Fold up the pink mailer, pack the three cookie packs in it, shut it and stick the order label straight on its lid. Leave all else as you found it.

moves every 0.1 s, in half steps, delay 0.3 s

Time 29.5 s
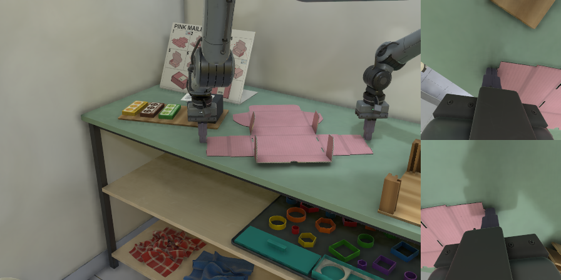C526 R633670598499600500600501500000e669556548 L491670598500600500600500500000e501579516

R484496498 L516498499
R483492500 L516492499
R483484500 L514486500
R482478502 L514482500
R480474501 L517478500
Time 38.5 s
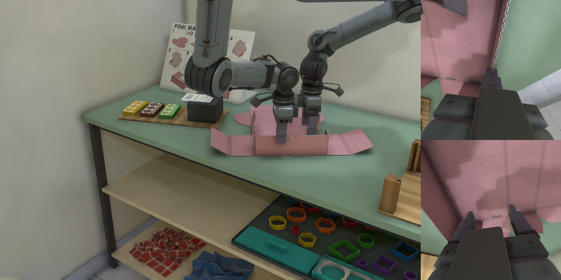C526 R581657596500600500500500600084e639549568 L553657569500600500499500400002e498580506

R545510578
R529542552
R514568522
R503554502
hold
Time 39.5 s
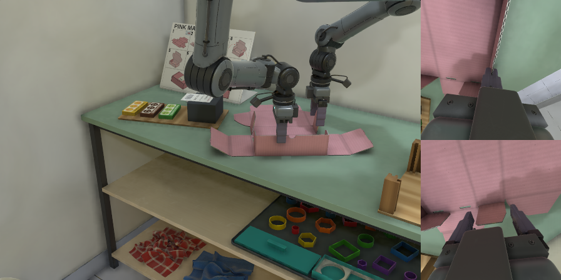C526 R593660616500600500500500600084e632546571 L553657569500600500499500400002e498580506

hold
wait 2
R500500490500502500500
R501498481
R502496480
R502492480
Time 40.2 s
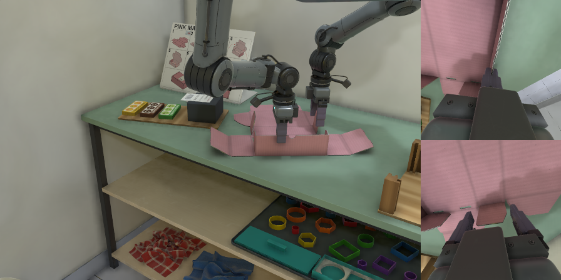C526 R593660616500600500500500600084e632546570 L553657569500600500499500400002e498580506

R500486473
R500482468
R499480463497500500500
R501482454
R501486447
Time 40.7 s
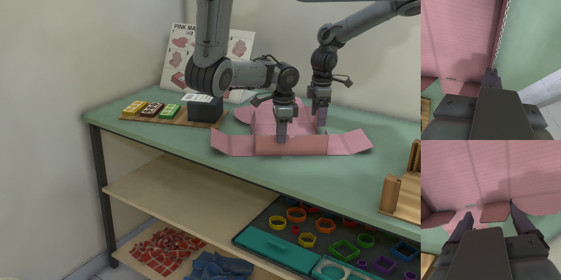C526 R593657612500600501501499600085e639547570 L553657569500600500499500400002e498580506

R500494438e527500492
R500502434
R501510432
R503520433
R502526438
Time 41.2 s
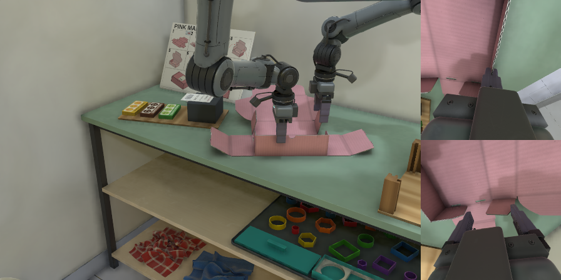C526 R592650604500600503502497600086e649545569 L553657570500600499498499400002e498580506

R503532443
R504536453488500499478
R503538468
R501538481 L496514495499496502519
R498536489487498501500 L495510497499498502500
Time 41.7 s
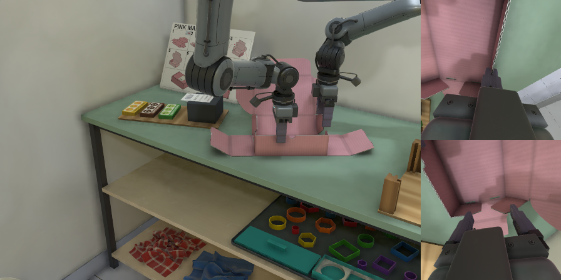C526 R592649592500600505502495600084e655547565 L553657570500600500498500400002e498579506

R497534490 L494504498
R495528494
R494524498 L497492505502500501500
L497460500
R498524499 L493432500500498500500
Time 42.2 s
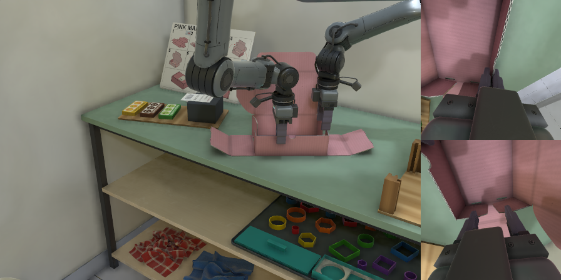C526 R591652588500600504502496600061e654549564 L553658569500600499498499400015e498580506

L473448503500484500500
L454478506500468500500
L443492508499462502500
L445494508500462500500
L447496509500464500500
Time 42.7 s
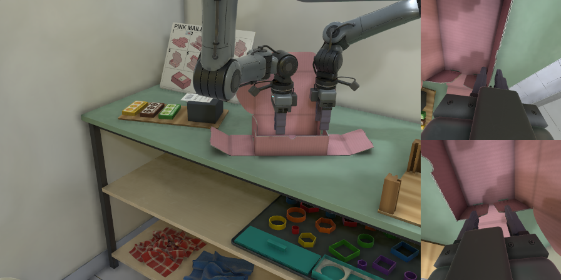C526 R590652588500600502502498600061e653549565 L551648570500600500503500400021e502580499

L444496509499462502500
L446494511499462502500
L447496509502464501500
L446496513502464501500
L444498517500462500500
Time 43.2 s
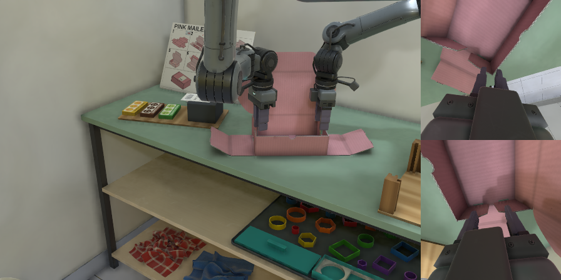C526 R589652588500600502501498600061e653549565 L536646573500600500538500408021e504580493

L447500519500462500500
L446500521500464500500
L447498523502464501500
L447500523500464503500
L447500523499462502500
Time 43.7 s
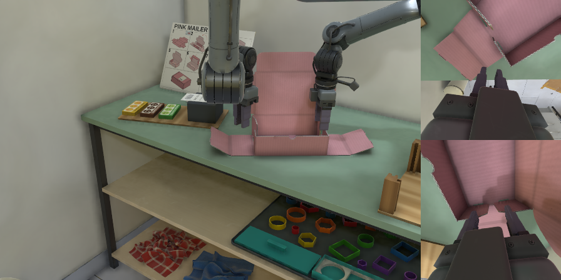C526 R589652588500600502501498600061e652549565 L521645577500600500568500427021e506580491

L447500523500462500500
L448500522500464500500
L448500522502464501500
L449504520502464501500
L448510515500462500500
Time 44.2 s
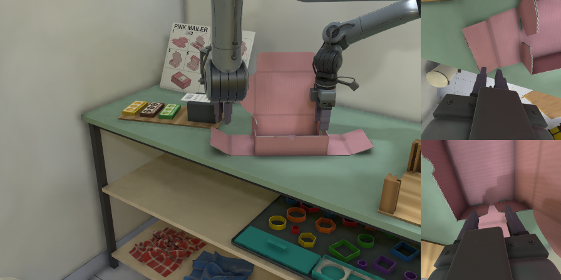C526 R589652588500600502501498600061e652549565 L507645583500600500589500455021e507580495

L450520509500462500500
L456526503499466502500
L473518500499480502500
L491506499
hold
